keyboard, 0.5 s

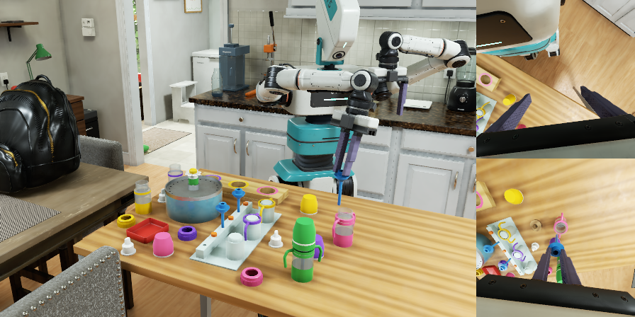R 300 471 1226, -21 97 -15, 63 1 -78, 23. L 531 399 1624, 0 100 0, 97 0 23, 128. Base. Camera 715, 0 33 94, 100 0 0

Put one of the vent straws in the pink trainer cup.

R> d17 f4 w3 x8
